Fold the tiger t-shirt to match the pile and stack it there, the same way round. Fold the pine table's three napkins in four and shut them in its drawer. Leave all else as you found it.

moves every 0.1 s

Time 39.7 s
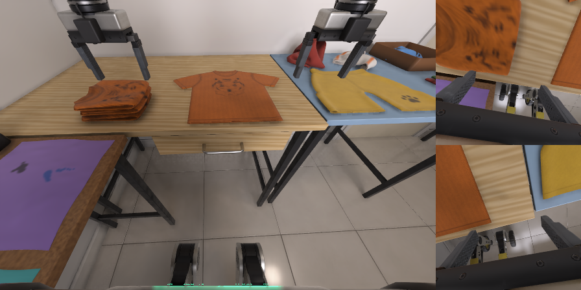C548 R569543352500600500600500500110e601500288 L440543349500600500600500500110e403499288 E500548

hold
E509498
E530494
E562487
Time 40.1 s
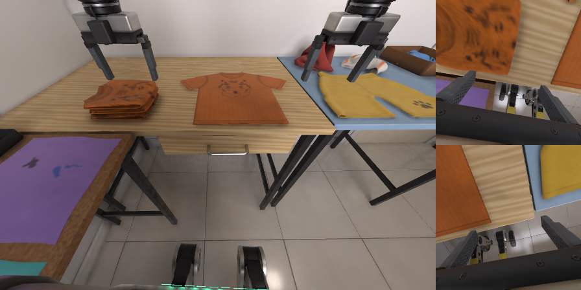C547 R577543346500600500600500493110e605500281 L448543353500600500600500493110e407499295 E504548

E595480
E622475
E639472
E644471
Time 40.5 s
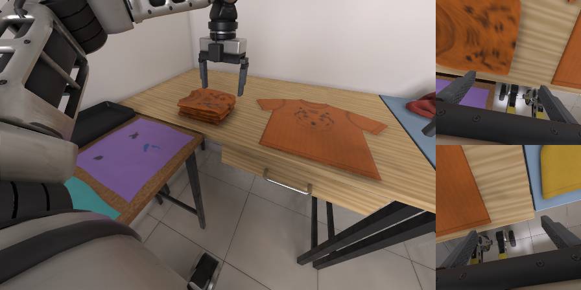C541 R623545292500600500583500444110e615502222 L515545362500600500583500444110e450501333 E534541

E636472
E617475
E588481
E552489
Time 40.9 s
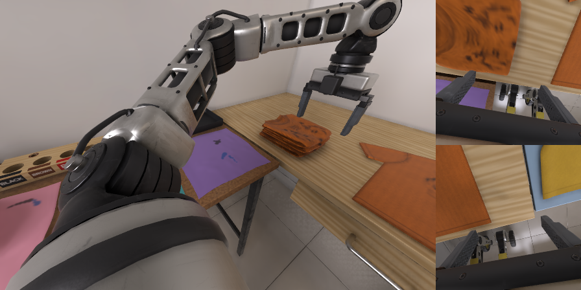C535 R638547227500600500547500412110e597504169 L575547339500600500547500412110e504503344 E562536

hold
hold
hold
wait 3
E499500
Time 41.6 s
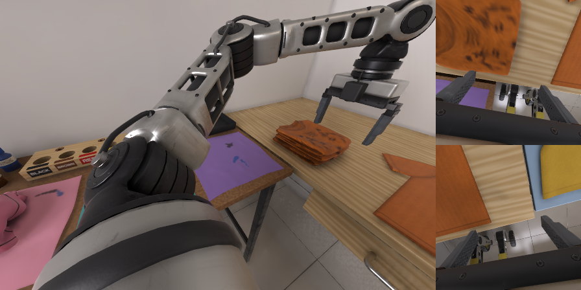C534 R637547220500600500542500409110e593504164 L580547335500600500542500409110e509503344 E565535

E489500
E471500
E445500
E418500
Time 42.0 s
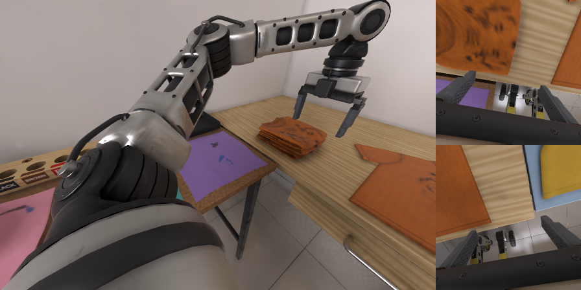C534 R637547240500600500555500417110e602504178 L564547345500600500555500417110e493503344 E557535

E393500
E371500
E353500
E338500
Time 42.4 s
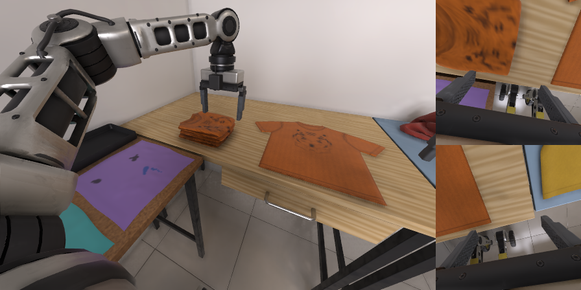C534 R611547311500600500591500459110e615504240 L493547361500600500591500459110e434503321 E524535

E329500
E325500
E326500
E333500
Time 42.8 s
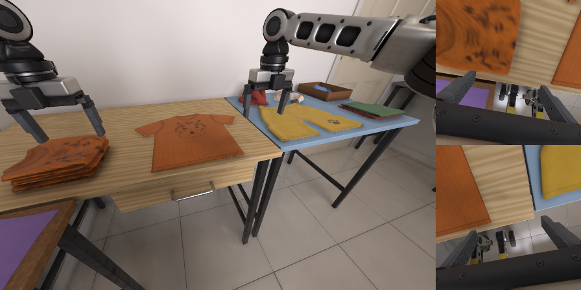C534 R525547365500600500594500533110e577504316 L405547319500600500594500533110e390503250 E480535

E344500
E360500
E380500
E404500
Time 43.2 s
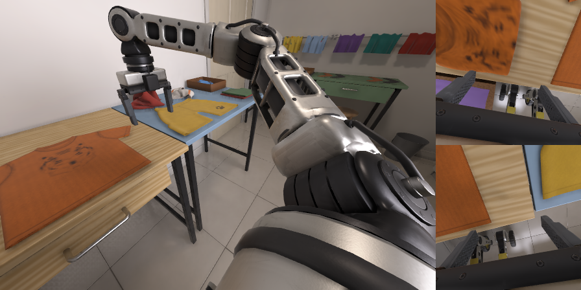C534 R445547355500600500559500581110e515504344 L372547249500600500559500581110e399503183 E446535

E431500
E460500
hold
hold
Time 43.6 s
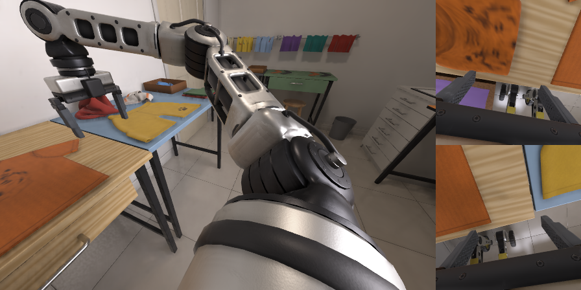C534 R423547342500600500543500590110e494504344 L371547225500600500543500590110e409503165 E435535

hold
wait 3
E498498
E487483
E468458
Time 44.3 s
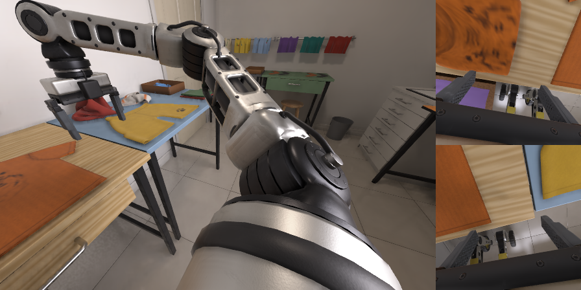C533 R421547341500600500541500591110e492504344 L371547223500600500541500591110e411503163 E434534

E450433
E444425
E455440
hold
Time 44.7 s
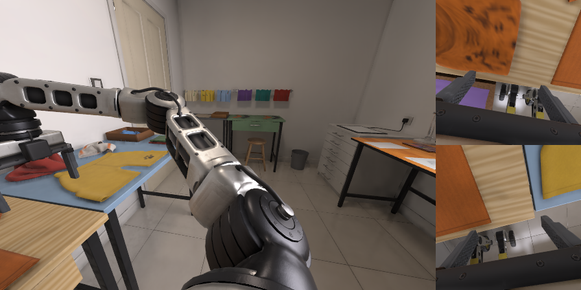C517 R400553320500600500521500598110e469510338 L376553194500600500521500598110e427509144 E422518

hold
hold
hold
hold
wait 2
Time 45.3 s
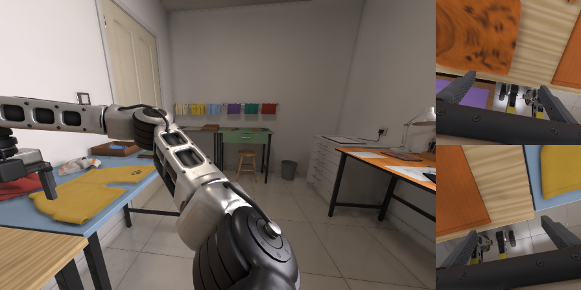C514 R396554316500600500517500599110e464511337 L377554189500600500517500599110e430510141 E420515

E506500
E519501
E539502
E562502
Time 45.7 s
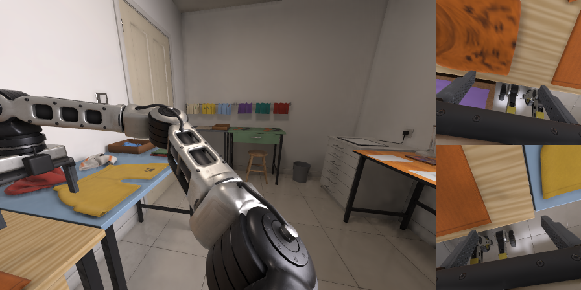C514 R406554326500600500527500596110e475511340 L374554201500600500527500596110e422510149 E426515

E586503
E608503
E628504
E645504
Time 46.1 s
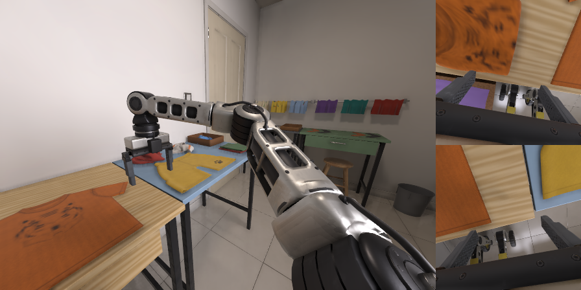C515 R461553359500600500568500573110e529511339 L375553263500600500568500573110e394510194 E453516

E660505
E671505
E678506
E681506
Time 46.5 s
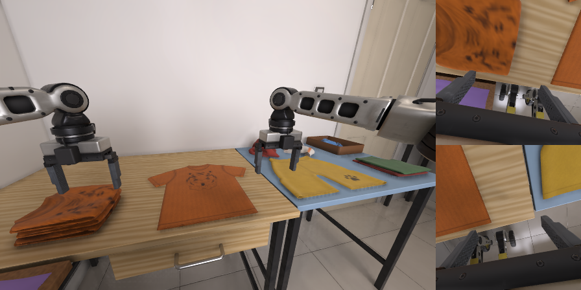C517 R560553352500600500600500508110e597510291 L432553340500600500600500508110e399509277 E496517

E681506
E677505
E669505
E658505
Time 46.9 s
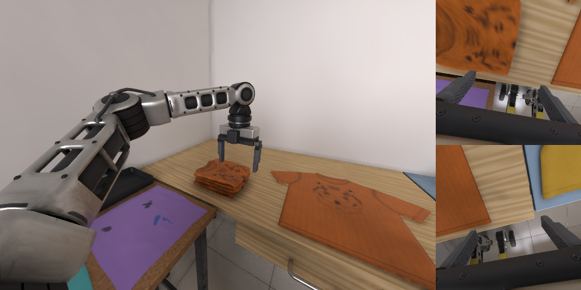C518 R629552277500600500577500436110e613510208 L529552357500600500577500436110e461509335 E540519

E643504
E626504
E605503
E582503
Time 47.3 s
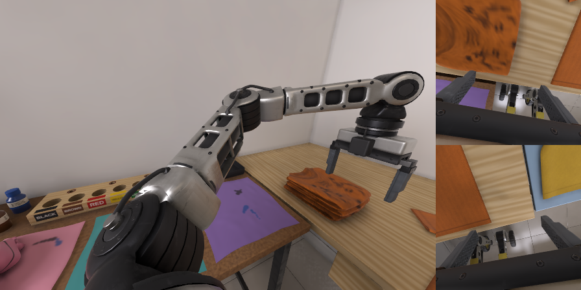C519 R635552204500600500533500406110e586509153 L591552325500600500533500406110e521509341 E571520

E558502
E533501
hold
hold
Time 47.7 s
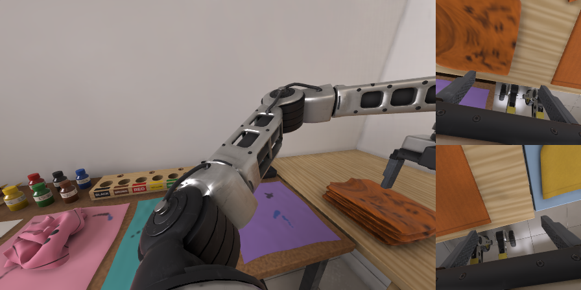C519 R630552184500600500518500402110e573509141 L604552310500600500518500402110e538508336 E580520

hold
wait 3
E499501
E485505
E458514
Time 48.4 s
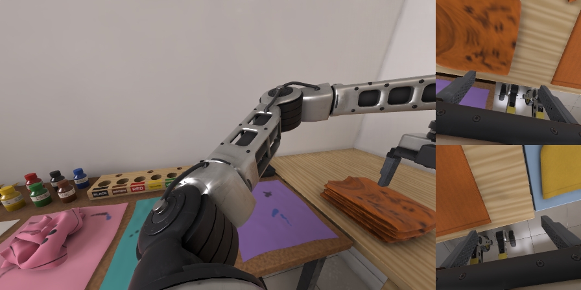C520 R631552188500600500521500402110e576509143 L602552313500600500521500402110e535508337 E578521

E424525
E393536
E370544
E358548
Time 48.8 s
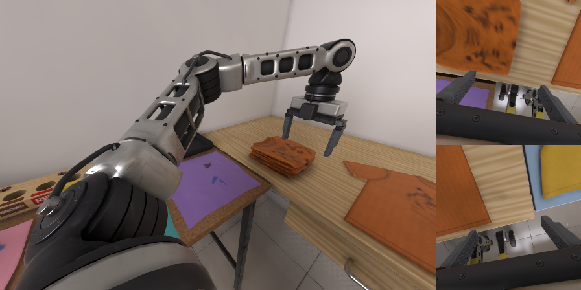C529 R636549251500600500562500422110e606506186 L554549350500600500562500422110e483505342 E552530

E358548
E370544
E394536
E426525
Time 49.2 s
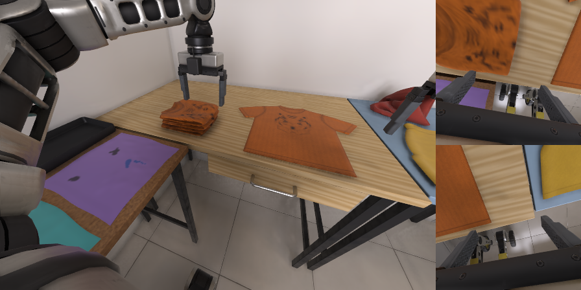C539 R606545319500600500594500465110e614502248 L485545361500600500594500465110e428501318 E520540

hold
hold
hold
hold
hold
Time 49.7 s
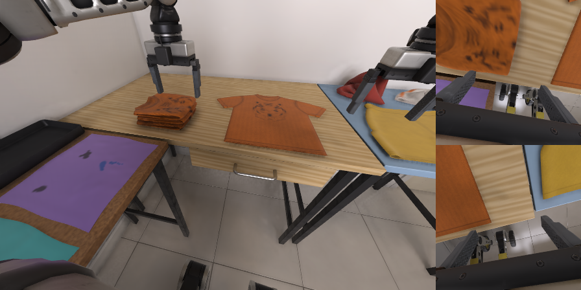C541 R597544329500600500597500474110e612502259 L472544359500600500597500474110e420501311 E515542

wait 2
E496507
E484530
E467560
E453585
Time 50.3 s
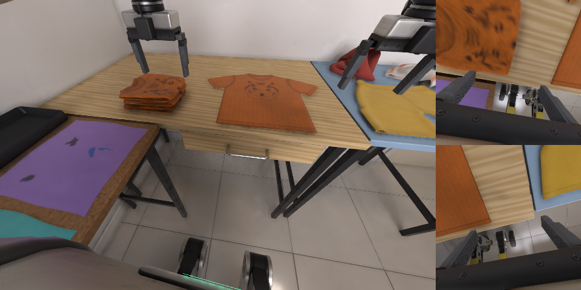C550 R589542338500600500598500482110e609499270 L462542358500600500598500482110e414498306 E510551

E449591
E458575
hold
hold
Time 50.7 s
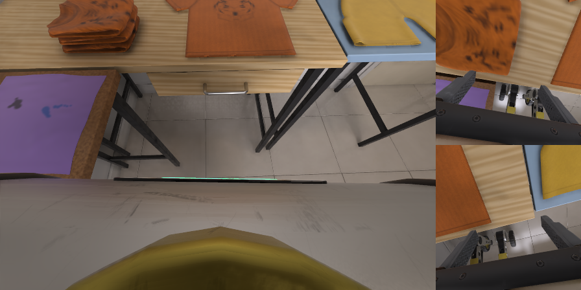C567 R570538356500600500600500499110e602495292 L442538355500600500600500499110e403494295 E501568

hold
hold
hold
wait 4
R500501500e501497500 L500501500e499497500
